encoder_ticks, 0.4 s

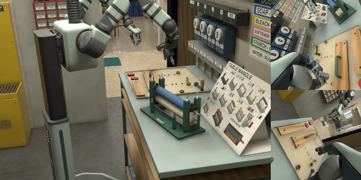R joints 145 5 -28 108 -60 -22 -78, 480 -208 1110, 23 0 -97, 16 99 4, 81, tips 12 -11 103, 20 89 104, 5 90 105, -8 34 55. L joints 150 6 -22 111 -45 -19 -61, 487 222 1117, 11 4 -99, -49 87 -2, 12, tips 12 -26 104, 21 -50 105, 5 -50 104, -8 -36 47. Torso joints 816. Base. Camera -356 -1607 1605, 38 84 -38, 90 -42 -3
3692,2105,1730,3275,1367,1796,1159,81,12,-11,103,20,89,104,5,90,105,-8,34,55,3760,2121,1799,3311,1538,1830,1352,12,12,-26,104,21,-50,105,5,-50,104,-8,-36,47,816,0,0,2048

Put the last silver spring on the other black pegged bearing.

3693,2097,1736,3276,1370,1800,1164,81,12,-11,103,20,89,104,5,89,105,-8,34,55,3755,2128,1796,3304,1536,1825,1349,0,14,-34,101,19,-46,103,5,-47,103,-8,-36,47,816,12,36,2114
